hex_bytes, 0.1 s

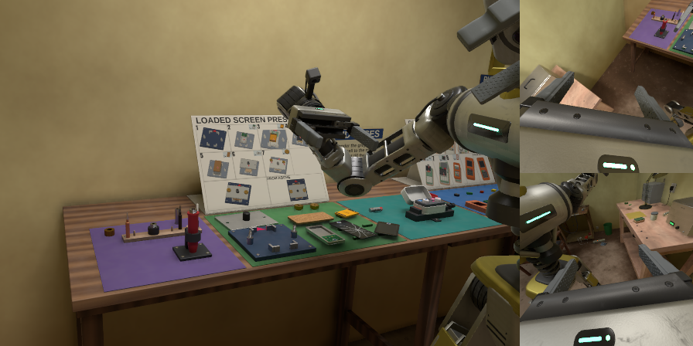R 158 126 764, 38 23 -89, -91 -8 -41, 110. L 220 -9 445, -77 61 19, 53 43 73, 110. Base. Camera 452, 1 24 97, 100 -5 0

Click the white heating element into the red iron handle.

7FF8037FC80080080000080080080080080080000084D8007F6
